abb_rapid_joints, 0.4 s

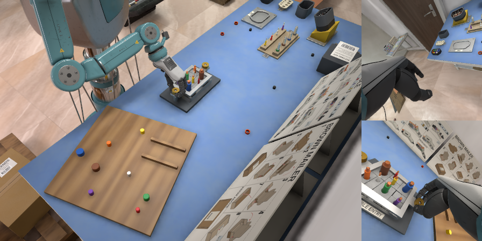R joints 20 39 -45 119 3 -93 78, 411 -244 65, 1 0 -100, 87 -49 1, 16, tips 16 32 124, 25 62 124, 4 63 124. L joints 71 101 -76 123 56 -62 64, 378 499 247, 0 0 -100, -87 -50 0, 26, tips 15 -18 124, 15 -75 125, 7 -43 74. Torso joints 424. Base. Camera 592 -1006 858, -13 62 -78, 98 21 0
T_ROB_R: MoveAbsJ [19.8,39.3,-45.0,119.2,3.0,-93.1,78.4], vmax, fine, tool0;
T_ROB_R: g_MoveTo 16.0;
T_ROB_R: Set_thumb [16.0,31.6,123.6];
T_ROB_R: Set_index [24.6,62.3,124.4];
T_ROB_R: Set_middle [4.4,63.0,124.3];
T_ROB_L: MoveAbsJ [71.4,100.5,-75.8,123.2,56.4,-62.0,63.8], vmax, fine, tool0;
T_ROB_L: g_MoveTo 26.2;
T_ROB_L: Set_thumb [14.7,-18.1,124.2];
T_ROB_L: Set_index [14.9,-75.1,125.3];
T_ROB_L: Set_middle [6.6,-43.3,74.4];
Set_torso [424.5];
Set_base [0.0,0.0,0.0];

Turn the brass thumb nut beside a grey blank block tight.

T_ROB_R: MoveAbsJ [20.3,32.9,-43.2,116.2,-1.5,-103.4,85.8], vmax, fine, tool0;
T_ROB_R: g_MoveTo 0.5;
T_ROB_R: Set_thumb [19.6,67.9,105.6];
T_ROB_R: Set_index [21.3,45.1,117.6];
T_ROB_R: Set_middle [4.9,44.7,115.5];
T_ROB_L: MoveAbsJ [71.4,100.6,-75.7,123.5,56.3,-62.2,63.9], vmax, fine, tool0;
